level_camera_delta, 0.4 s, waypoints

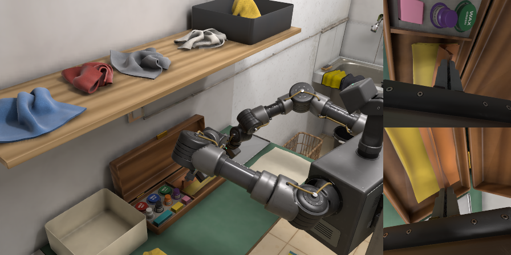R 124 985 1371, -42 83 36, -63 -55 55, 2. L -13 985 1214, -41 84 36, -63 -55 55, 3. Base. Camera 1060, 0 52 86, 100 0 0

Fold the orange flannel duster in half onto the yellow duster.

R514517488500500500498 L514517488500500500501 B500500500
